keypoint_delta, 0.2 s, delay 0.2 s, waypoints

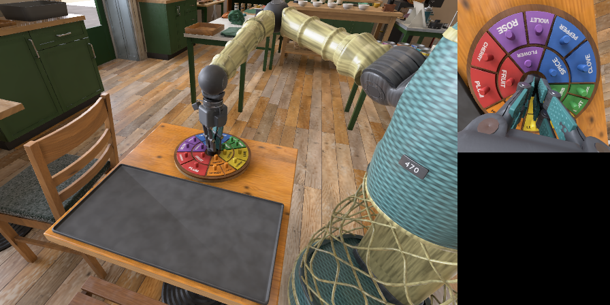R -40 491 695, 0 100 0, 80 0 60, 10. Base. Camera 1299, 2 61 80, 100 -3 0

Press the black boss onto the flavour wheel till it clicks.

R500513500499499500499499500 B500500500
